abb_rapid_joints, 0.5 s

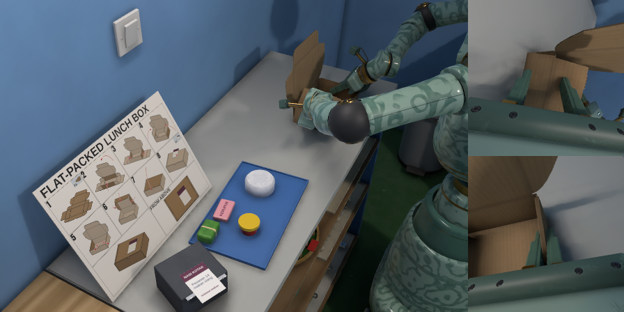R joints 66 30 -94 114 41 -101 125, 503 -94 30, 73 -2 -69, -2 -100 0, 5. L joints 89 50 -113 106 70 -14 82, 517 112 62, 40 -67 -62, -1 -68 73, 47. Torso joints 316. Base. Camera 60 1347 971, 38 -66 -64, -87 -50 0
T_ROB_R: MoveAbsJ [65.8,30.0,-94.0,113.5,40.5,-101.2,124.5], vmax, fine, tool0;
T_ROB_R: g_MoveTo 5.4;
T_ROB_L: MoveAbsJ [88.8,49.5,-112.9,106.2,70.0,-14.0,81.8], vmax, fine, tool0;
T_ROB_L: g_MoveTo 46.7;
Set_torso [315.6];
Set_base [0.0,0.0,0.0];

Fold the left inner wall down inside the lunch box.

T_ROB_R: MoveAbsJ [65.7,29.7,-94.0,113.3,40.4,-101.2,124.7], vmax, fine, tool0;
T_ROB_R: g_MoveTo 0.0;
T_ROB_L: MoveAbsJ [81.5,51.0,-103.3,109.5,56.4,-26.1,95.5], vmax, fine, tool0;
T_ROB_L: g_MoveTo 46.9;
